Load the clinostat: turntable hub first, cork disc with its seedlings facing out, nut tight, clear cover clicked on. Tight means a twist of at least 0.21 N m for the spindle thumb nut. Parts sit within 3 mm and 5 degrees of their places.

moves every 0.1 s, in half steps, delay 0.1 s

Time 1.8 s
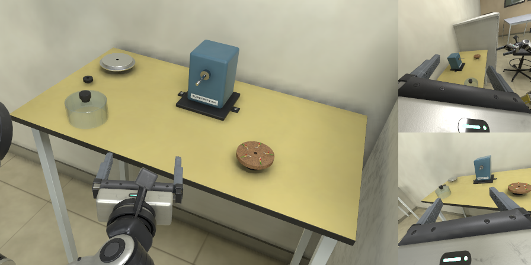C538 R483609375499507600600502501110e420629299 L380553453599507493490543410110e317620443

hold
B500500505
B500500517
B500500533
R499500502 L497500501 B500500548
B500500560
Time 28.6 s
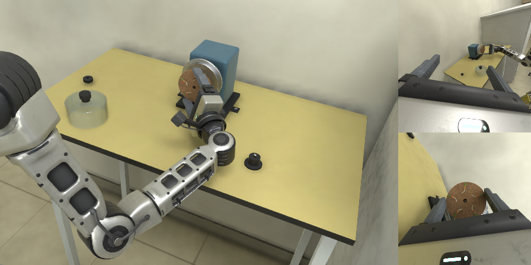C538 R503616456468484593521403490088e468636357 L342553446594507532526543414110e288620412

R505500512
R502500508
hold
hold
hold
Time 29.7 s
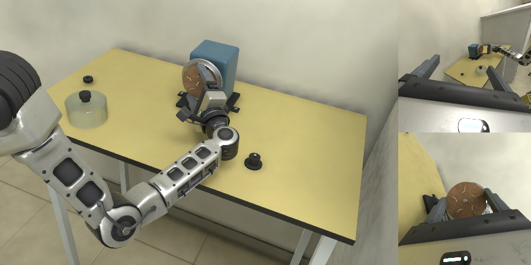C538 R506616461468483593521403490088e470635362 L342553446594507532526543414110e288620412

hold
R503500504
hold
hold
R503500504500502500522
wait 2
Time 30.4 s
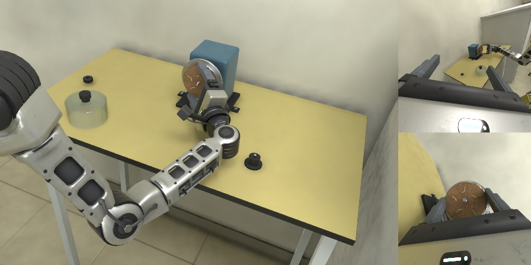C538 R506616462468483593521403490110e471634363 L342553446594507532526543414110e288620412

R499502502
hold
hold
hold
R501502494
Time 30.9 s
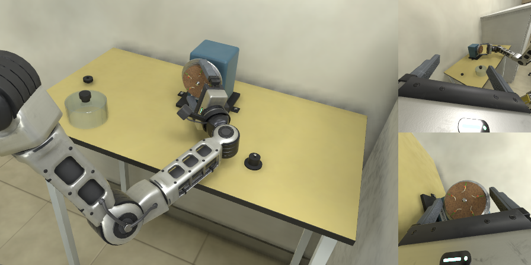C538 R506616462468484593521403490110e471635363 L342553446594507532526543414110e288620412

R502502488
R500504479498500499500
R493504474495500502500
R475504475488500505500
R453504482480500508460
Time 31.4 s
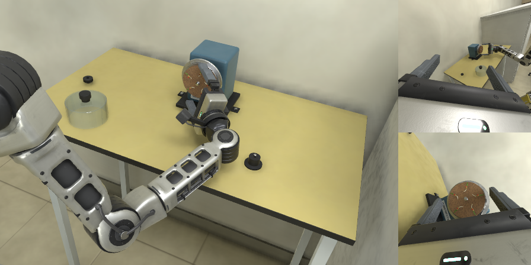C538 R505617458468486594522403493110e470635359 L342553446594507532526543414110e288620412

R431506493474498511460
R418506504469498515460
R415508516467496519481
R420508523469496520500
R428512530470494523500
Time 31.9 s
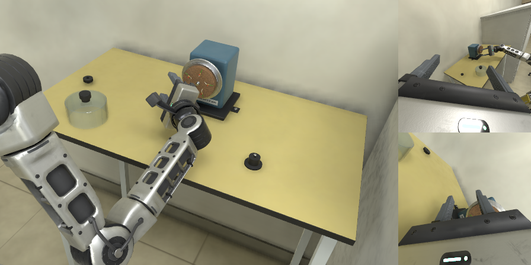C538 R486619458467507594534408519052e468634347 L342553446594507532526543414110e288620412

R432514534470494523500
R436514541470494523500
R436514543470496523500
R437516546467498523500
R439516547466498521500
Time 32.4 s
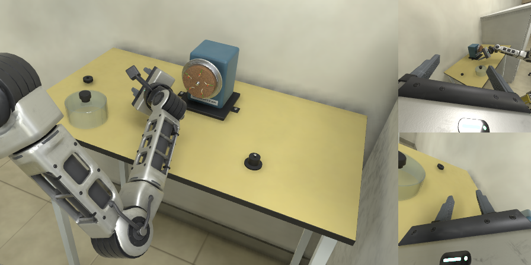C538 R466623470459527587552428547052e478630354 L342553446594507532526543414110e288620412

R438518549466500518500
R435518550466502518500
R435516550466504518500
R435518550466504518500
R434518549465506515500
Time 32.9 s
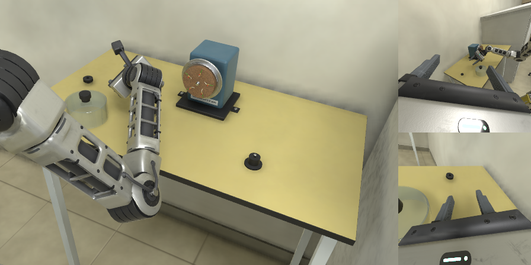C538 R450627482455544577561453563052e478629370 L342553446594507532526543414110e288620412

R432516548465508515500
R434514549466508514500
R434516549466508514500
R435516545467510512500
R440514541469510511500
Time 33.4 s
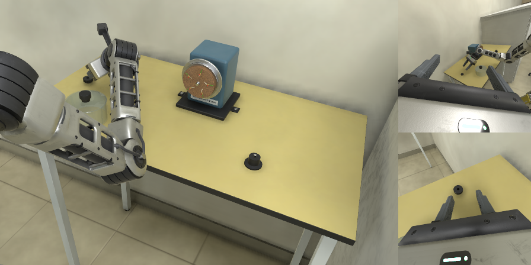C538 R432632495452561563570483569052e469628393 L342553446594507532526543414110e288620412

R451512533475508509500
R465512524481506506500
R482512513
R493510505497502501500
hold
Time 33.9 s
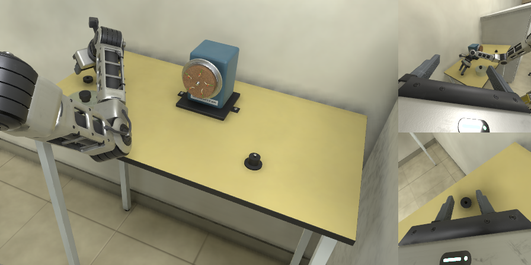C538 R423635502452569555575499566052e460624406 L342553446594507532526543414110e288620412

R500504500
hold
hold
hold
R501506498
R501512498
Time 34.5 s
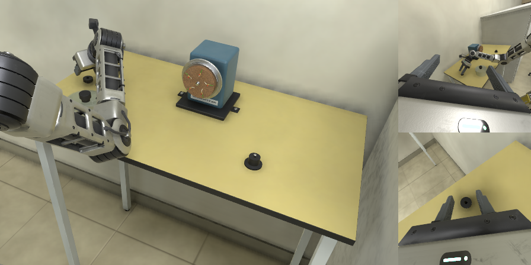C538 R423636502452569555575499566052e460625405 L342553446594507532526543414110e288620412

R499518497
R499522497499500502500
R498520499
R500516500
R500512500
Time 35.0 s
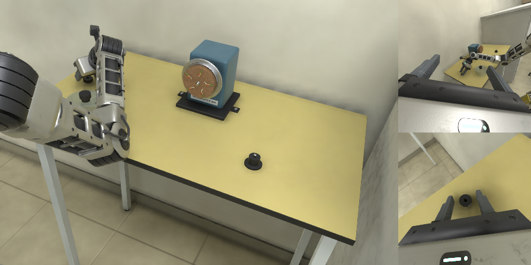C538 R422641501452568555575500566052e459626404 L342553446594507532526543414110e288620412

R500510500
hold
hold
hold
R500500500500500500460
R500500500500500500460
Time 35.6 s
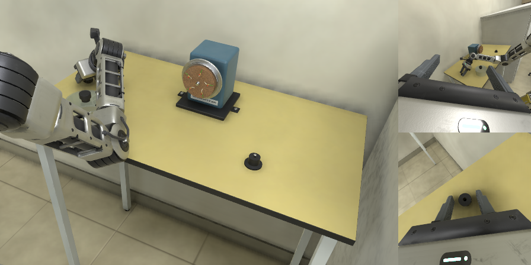C538 R422643501452568555575500566052e459627403 L342553446594507532526543414110e288620412

R500500500500500500460
R500500500500500500490
R500496500500500500490
R500490500500500500490
R500482500
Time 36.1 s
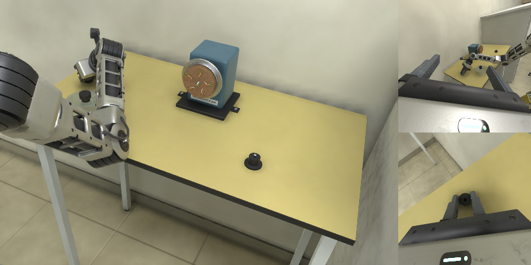C538 R422642501452569554575500566028e459627403 L342553446594507532526543414110e288620412

R500476500
R500474500
R502478501
R502488501
R500496500
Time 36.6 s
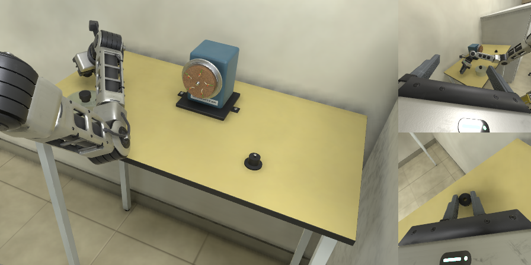C538 R422637501452568555575500566028e459625405 L342553446594507532526543414110e288620412

hold
hold
hold
R510496494504500497500e514498491
R521492486507498495500
R542486472513494489500
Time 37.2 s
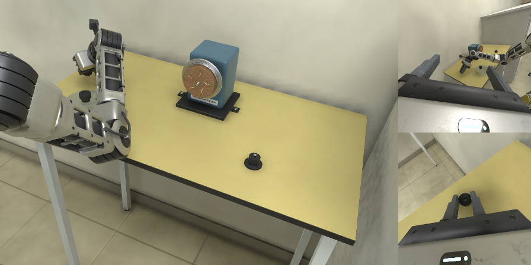C538 R423636501452568555575499566028e460625404 L342553446594507532526543414110e288620412

R560480464517490484500
R577472453524488481500
R585470446527486478500
R587468442528486476500
R586468444528486476500
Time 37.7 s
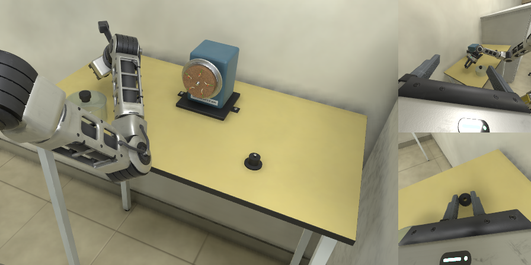C538 R440630490457564564567475570028e473626391 L342553446595507532526543414110e288620412

R586468444528486476500
R585470441527488478500
R583474442528488476500
R579478445528488476500
R575480447527488476500
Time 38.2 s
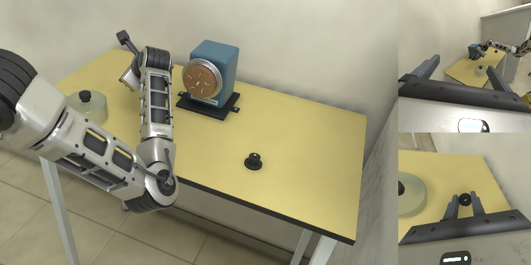C538 R463622475462555575550444566028e487622368 L342553446595507532526543414110e288620412

R571484452527488476500
R564488457527488476500
R559494461528490476500
R554496467529490475500
R549498472529490475500
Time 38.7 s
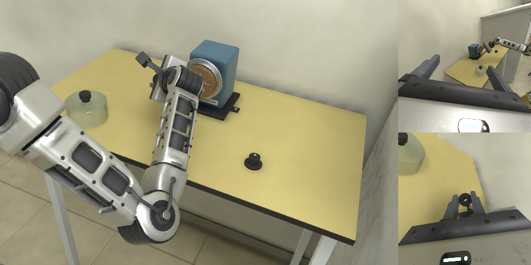C538 R481618462464542583528420553028e487621351 L342553446595507532526543414110e288620412

R544500476527490474500
R541500479527490474500
R540500480529490475500
R541502483528490476500
R538502484528490476500
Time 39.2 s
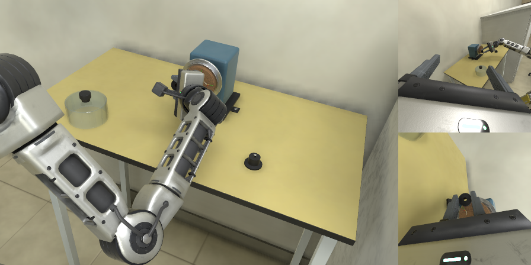C538 R493617455464527589503405530028e480626346 L342553446594507532526543414110e288620412

R534500486526492477500
R528500490521494482500
R522500496515496485500
R514500503509496491500
R508500506
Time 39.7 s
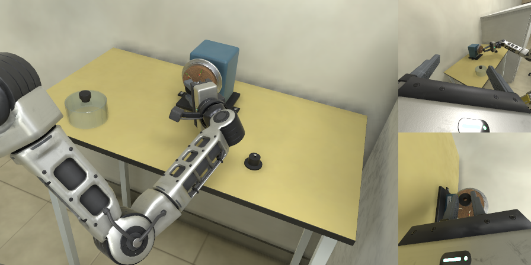C538 R502617452462515591484402509028e477629349 L342553446594507532526543414110e288620412

hold
R501500503
R501500503
hold
hold
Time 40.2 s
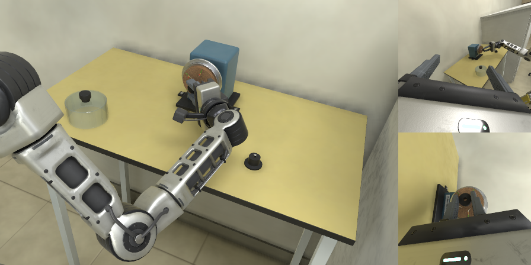C538 R503617453461514591483402507028e478628351 L342553446594507532526543414110e288620411

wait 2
R502502501
R503502504501502498500
R502500508
R502500510
R504500509
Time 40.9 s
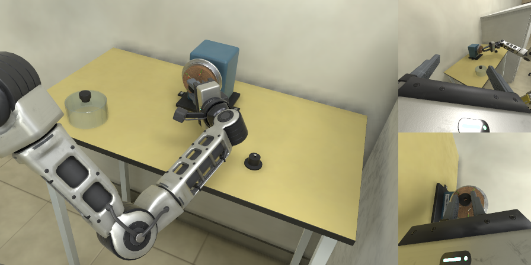C538 R503618454462514592482402507028e478629351 L342553446594507532526543414110e288620412

R506498510
R504498509
R502500508
R502502505
hold
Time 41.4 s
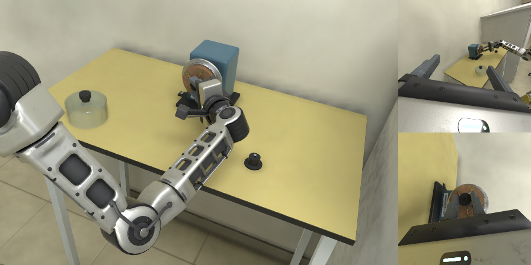C538 R504617457462514592482402507028e479628354 L342553446594507532526543414110e288620412

hold
hold
R501500503500500500514
hold
hold
R500500500
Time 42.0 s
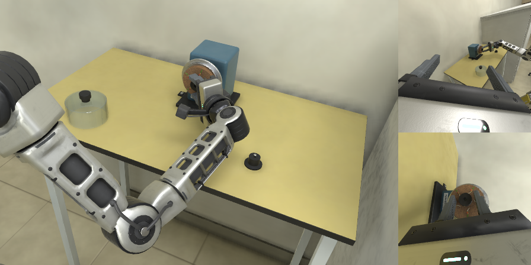C538 R505617457462514591482402507042e480628354 L342553446594507532526543414110e288620411

R500500500500502500500
R500500500501506498500
R498500499502512496500
R498502499501520494500
R500502500502526492500
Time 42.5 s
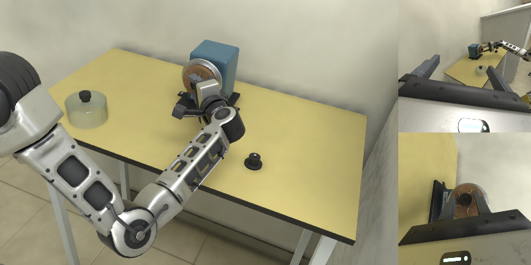C538 R504618457468514594481402508042e478629353 L342553446594507532526543414110e288620412

R499500502505532491500
R499500502505534491500
R499502502506536489500
R504502502506536489500
R504500502507534490500
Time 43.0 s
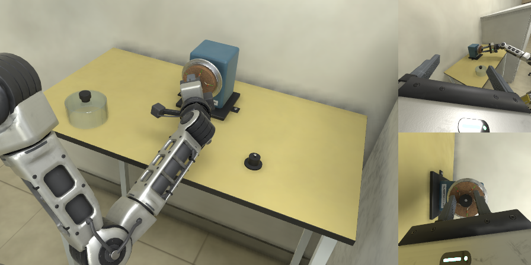C538 R504618457499512599475404511042e468634347 L342553446594507532526543414110e288620412

R504498500508534489500
R506496501508534489500
R507496499507532490500
R507498499507530490500
R505500498505524491500
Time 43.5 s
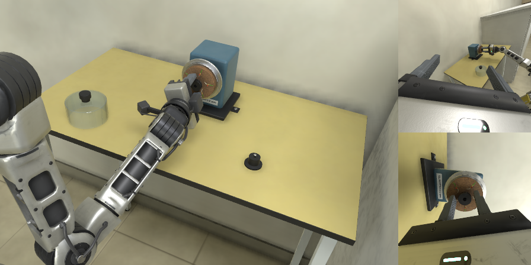C538 R506617457530503595470406513042e451640350 L342553446594507532526543414110e288620412

R504500500503516495500
R503498499495508484500
R503500499483502459500
R501500498472500433500
R500502500462500414500
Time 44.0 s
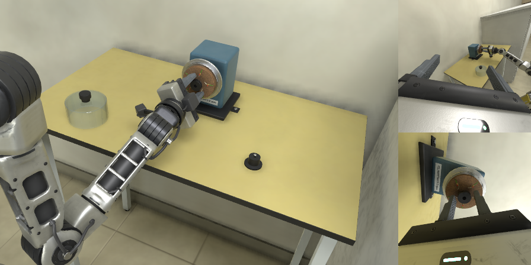C538 R507617457540500592444421524042e446641351 L342553446594507532526543414110e288620412

R500500500457500405500
R500500500457500402500
R500500500458500401500
R500500500458500401500
R500500500457500402500
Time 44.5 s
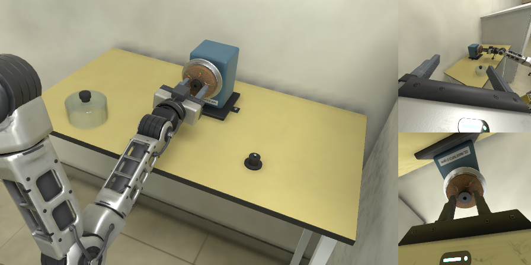C538 R507617457540500592408499540042e457638344 L342553446594507532526543414110e288620412

R500500500457500402500
R500500500457500402500
R500502500457500402500
R500500500457500402500
R500500500458500401500
